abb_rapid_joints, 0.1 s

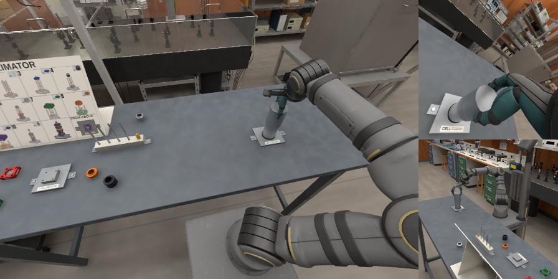R joints -54 -42 -60 114 -57 59 37, 400 -202 144, 0 -1 -100, 87 -50 1, 52, tips 11 8 104, 19 73 108, 4 72 105. Torso joints 454. Base. Camera 13 140 541, 61 -15 -78, -23 -97 0
MoveAbsJ [-54.5,-41.7,-60.3,113.5,-57.3,59.4,37.4], vmax, fine, tool0;
g_MoveTo 51.5;
Set_thumb [11.2,8.3,104.5];
Set_index [19.5,73.3,107.6];
Set_middle [4.4,71.6,105.3];
Set_torso [454.5];
Set_base [0.0,0.0,0.0];

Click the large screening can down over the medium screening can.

MoveAbsJ [-54.1,-42.2,-62.8,118.2,-60.4,55.2,40.3], vmax, fine, tool0;
g_MoveTo 36.6;
Set_thumb [12.9,45.4,93.7];
Set_index [18.4,62.5,107.8];
Set_middle [4.5,45.6,97.3];
Set_base [0.0,-0.1,0.0];
